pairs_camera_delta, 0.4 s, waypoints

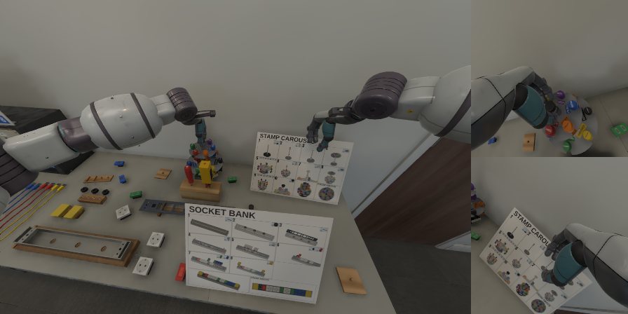R 317 -55 612, 0 75 66, -8 -66 75, 35, tips 21 30 153, 34 86 155, 9 86 155. L -164 -85 754, 2 74 67, 10 66 -74, 34, tips 22 -31 153, 34 -85 154, 9 -86 155. Base. Head 0 42. Camera 1458, 0 -74 -67

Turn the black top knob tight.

R: position x=+0 y=+0 z=+1 grip=+1 thumb thumb_x=+0 thumb_y=+0 thumb_z=+0 index index_x=+0 index_y=+0 index_z=+0 middle middle_x=+0 middle_y=+0 middle_z=+0 | L: position x=+3 y=-2 z=+1 rotation rx=+0.3 ry=-35.5 rz=-31.4 grip=+1 thumb thumb_x=+0 thumb_y=+0 thumb_z=+0 index index_x=+0 index_y=+0 index_z=+0 middle middle_x=+0 middle_y=+0 middle_z=+0 | base forward=+0 left=-1 turn_left=+0.0 | head pan=-0.4 tilt=-0.5
